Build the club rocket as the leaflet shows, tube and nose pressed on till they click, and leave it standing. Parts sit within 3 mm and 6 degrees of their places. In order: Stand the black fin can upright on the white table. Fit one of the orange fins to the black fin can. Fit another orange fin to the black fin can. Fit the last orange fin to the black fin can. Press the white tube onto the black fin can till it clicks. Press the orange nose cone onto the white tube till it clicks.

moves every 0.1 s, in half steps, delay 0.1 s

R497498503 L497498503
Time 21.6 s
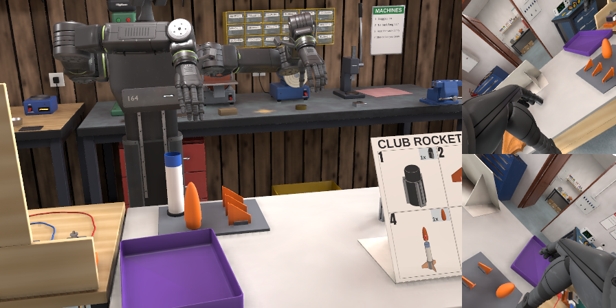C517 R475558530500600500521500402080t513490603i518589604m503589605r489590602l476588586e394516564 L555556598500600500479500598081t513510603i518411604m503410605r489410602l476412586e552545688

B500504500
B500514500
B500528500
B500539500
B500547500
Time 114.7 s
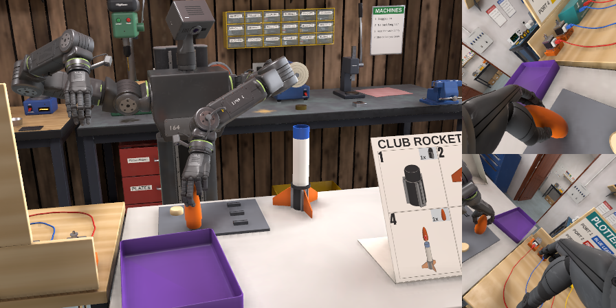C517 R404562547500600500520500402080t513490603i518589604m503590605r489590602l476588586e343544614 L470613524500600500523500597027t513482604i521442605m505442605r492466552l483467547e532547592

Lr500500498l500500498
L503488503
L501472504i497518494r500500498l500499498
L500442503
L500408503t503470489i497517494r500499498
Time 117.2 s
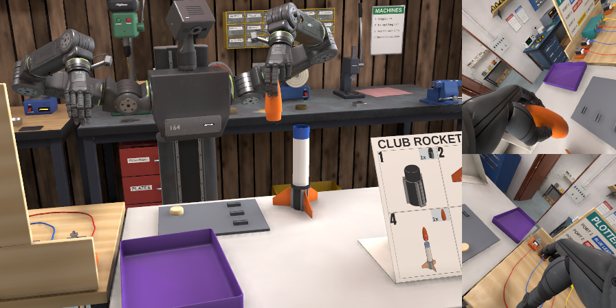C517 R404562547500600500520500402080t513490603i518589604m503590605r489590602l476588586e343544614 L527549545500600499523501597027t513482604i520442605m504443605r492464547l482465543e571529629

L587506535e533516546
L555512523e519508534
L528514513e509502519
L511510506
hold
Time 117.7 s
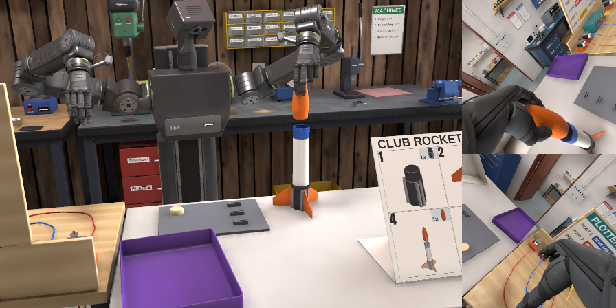C517 R404562547500600500520500402080t513490603i518589604m503590605r489590602l476588586e343544614 L543551552500600500523500597027t513482604i520442605m504443605r492464547l482465543e578532639

hold
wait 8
L497500503
hold
hold
hold
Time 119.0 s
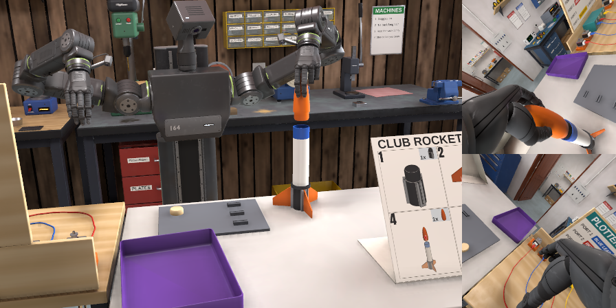C517 R404562547500600500520500402080t513490603i518589604m503590605r489590602l476588586e343544614 L543552552500600500523500597027t513482604i520442605m504443605r492464547l482465543e578532639

hold
L501502502500500503500
L503508500
L503514500498500504500
L501518502
L500518503
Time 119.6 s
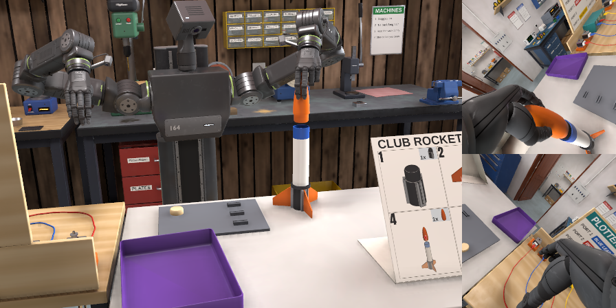C517 R404562547500600500520500402080t513490603i518589604m503590605r489590602l476588586e343544614 L544553551499600500523501597027t513482604i520442605m504443605r492464547l482465543e578533639

L500518503
L500516503
L501514502
hold
hold
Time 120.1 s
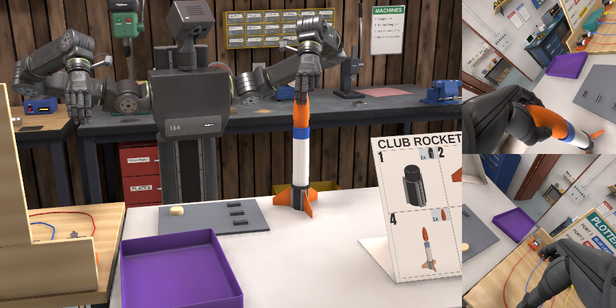C517 R404562547500600500520500402080t513490603i518589604m503590605r489590602l476588586e343544614 L544557551498600499523501597027t513482604i520442605m504443605r492464547l482465543e579534640

hold
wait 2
Lt502473491m501513495
hold
hold
L500506503
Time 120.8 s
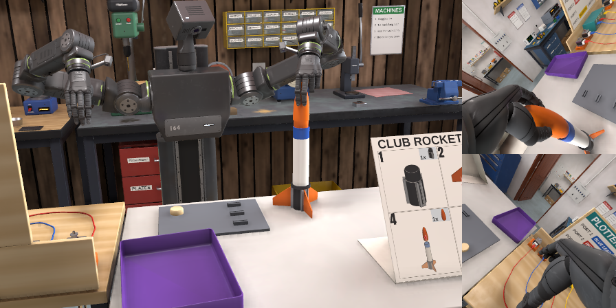C517 R404562547500600500520500402080t513490603i518589604m503590605r489590602l476588586e343544614 L544557551498600499523501597027t513482604i521442605m505443606r492464547l482465543e580535640

L500514503
L500520503
L500522503
L500520503t502474492m500512495
L500516503
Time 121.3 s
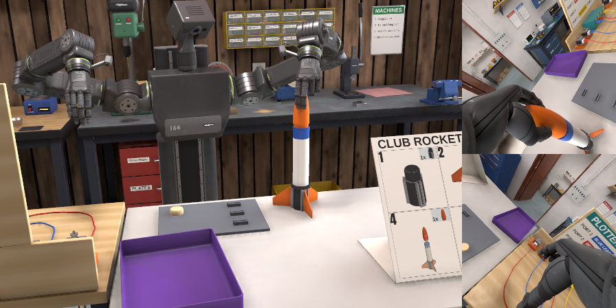C517 R404562547500600500520500402080t513490603i518589604m503590605r489590602l476588586e343544614 L544560551498600499523501597027t513482604i521442605m505443606r492464547l482465543e580536640

L500514503
L500512503
Lt503472491
L501508502t503470489i497517494m499513495
L501500502t504469488i497518493m499514494
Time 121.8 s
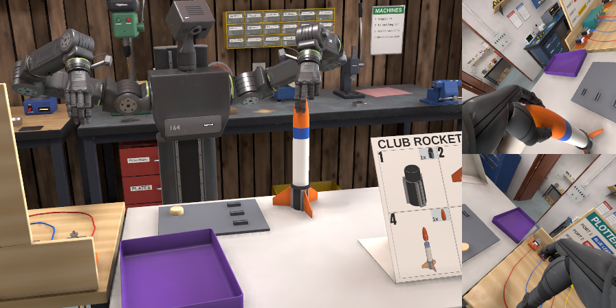C517 R404562547500600500520500402080t513490603i518589604m503590605r489590602l476588586e343544614 L543562552498600499523501597027t512482604i521442605m506443605r492464547l482465543e581537641

L501492502t504468488i497518494m499515494
L501484502m500515494
L500480503t505468488
L500480503
Lt505469489
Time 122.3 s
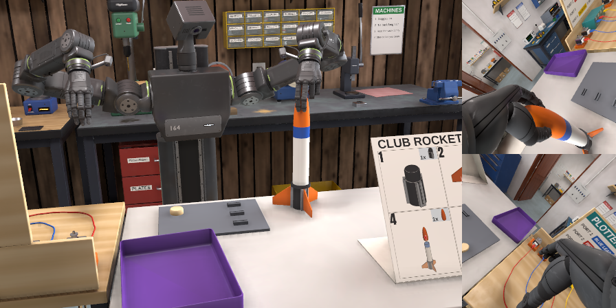C517 R404562547500600500520500402080t513490603i518589604m503590605r489590602l476588586e343544614 L544561551498600500523501597027t512482604i521442605m506443605r492464547l482465543e580536640

hold
L500496503t504470489m499514495
hold
Lt503471490i497517494m500513495
Lt503472490
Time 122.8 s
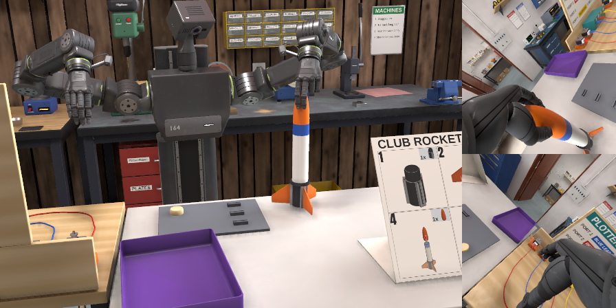C517 R404562547500600500520500402080t513490603i518589604m503590605r489590602l476588586e343544614 L544560551498600499523501597027t513482604i521442605m505443606r492464547l482465543e580536640

Lm500512495
Lt503473491i497516495
hold
hold
hold
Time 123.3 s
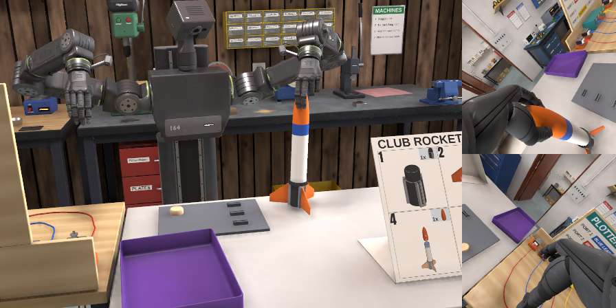C517 R404562547500600500520500402080t513490603i518589604m503590605r489590602l476588586e343544614 L544560551498600499523501597027t513482604i520442605m506443606r492464547l482465543e580536640

hold
hold
hold
hold
L500502503
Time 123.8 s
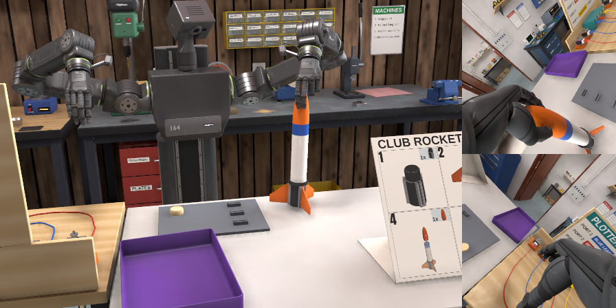C517 R404562547500600500520500402080t513490603i518589604m503590605r489590602l476588586e343544614 L544560551498600499523501597027t513482604i520442605m505443606r492464547l482465543e580536640

L500504503
L500508503
L500510503500500497500
L500510503e498496501
L498508501
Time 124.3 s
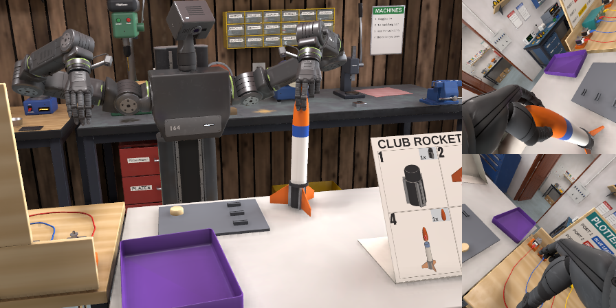C517 R404562547500600500520500402080t513490603i518589604m503590605r489590602l476588586e343544614 L544561551498600499523501597027t513482604i520442605m505443606r492464547l482465543e580537640

hold
hold
Lt502472490
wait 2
L500500503t501485497i499509498m500506498
Lt501500500i500501500m500501500
Lt500501500i500499500m500499500
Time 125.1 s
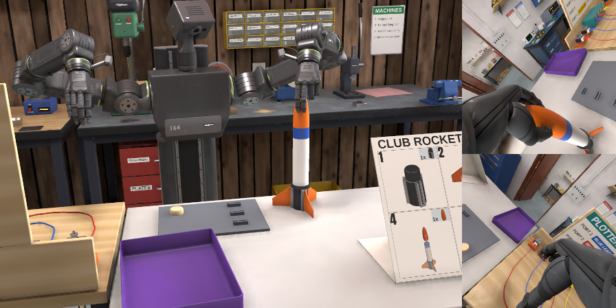C517 R404562547500600500520500402080t513490603i518589604m503590605r489590602l476588586e343544614 L544562551499600499523501597027t513482604i520442605m505443605r492464547l482465543e580536640

Lt500501500i500498500m500498500
Lt500501500i499498500m500497500
Lt500502500i499497500m500497500
Lt500507500i500492500m500492500r500500502l500501503
Lt499510500i500488500m500488500r500501503
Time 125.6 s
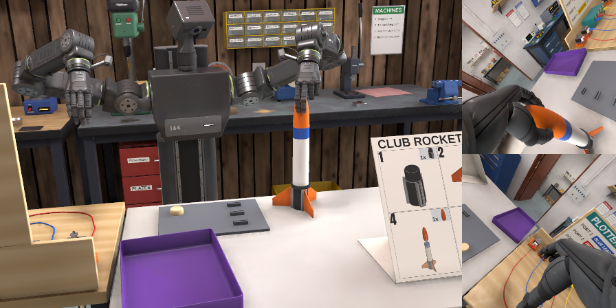C517 R404562547500600500520500402080t513490603i518589604m503590605r489590602l476588586e343544614 L544562551499600500523501597034t514485605i520439606m505439606r492464547l482465543e580536640

Lt499513500i500485500m500484500r500502504l500501505
Lt499515500i500484500m500483500r500501505
hold
Li500495499m500494499l500500501
Lr500500502l500500501
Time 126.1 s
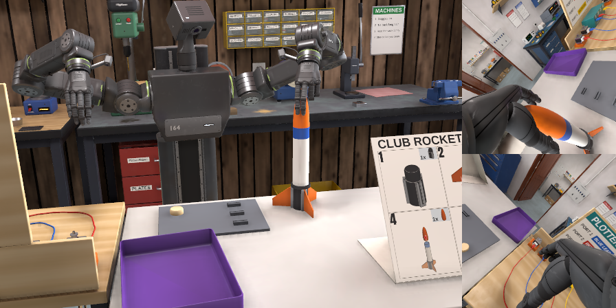C517 R404562547500600500520500402080t513490603i518589604m503590605r489590602l476588586e343544614 L544562551499600500523501597074t512504605i520417606m505418606r492466553l482466548e580536640

hold
L500492503t500499500l501501501
L500480503l501501501
L500456503
L500430503
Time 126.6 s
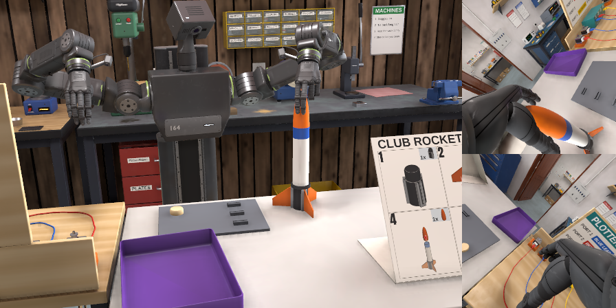C517 R404562547500600500520500402080t513490603i518589604m503590605r489590602l476588586e343544614 L544561551499600500523501597076t512505605i520416605m505416605r492466555l482467550e580536640

L504410507
L510402515e479456503
L529416533e485456529
L556444557e505474557
L579472577e525506574
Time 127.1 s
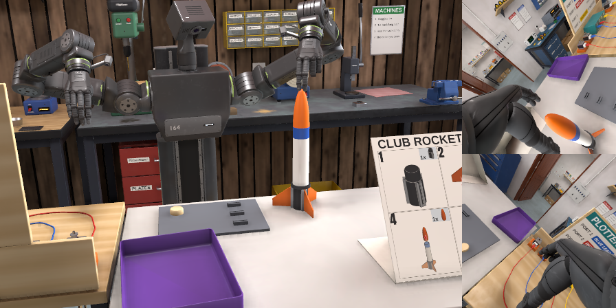C517 R404562547500600500520500402080t513490603i518589604m503590605r489590602l476588586e343544614 L545545553499600500523501597076t512505605i520416605m505416605r492466555l482467550e577529641

L591488588
L588496585
L576500577
L559500560e518526548
L541502544e509512537
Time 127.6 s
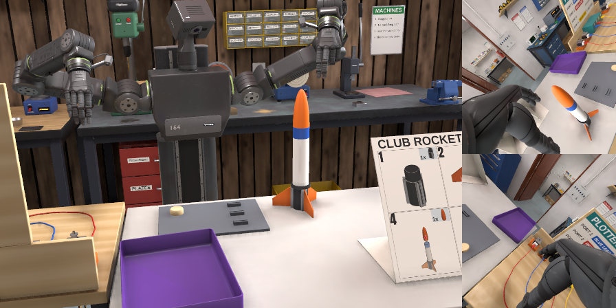C517 R404562547500600500520500402080t513490603i518589604m503590605r489590602l476588586e343544614 L561542568499600499523501597076t512505605i520416605m505416605r492466555l482467550e583534655

L525500529e503502524
hold
hold
hold
hold
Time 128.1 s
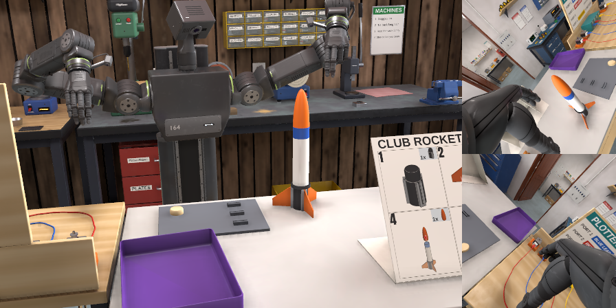C517 R404562547500600500520500402080t513490603i518589604m503590605r489590602l476588586e343544614 L567542574499600499523501597076t512505605i520416605m505416605r492466555l482467550e584536660

hold
hold
hold
hold
hold
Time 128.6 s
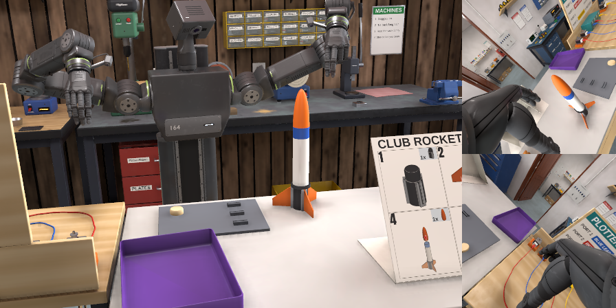C517 R404562547500600500520500402080t513490603i518589604m503590605r489590602l476588586e343544614 L567542574499600500523501597076t512505605i520416605m505416605r492466555l482467550e584536660

hold
hold
hold
hold
hold
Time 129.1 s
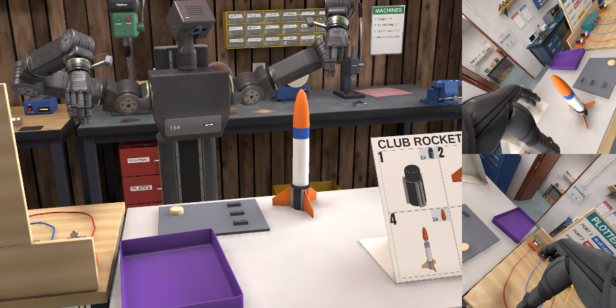C517 R404562547500600500520500402080t513490603i518589604m503590605r489590602l476588586e343544614 L567542574499600500523501597076t512505605i520416605m505416605r492466555l482467550e584536660

done
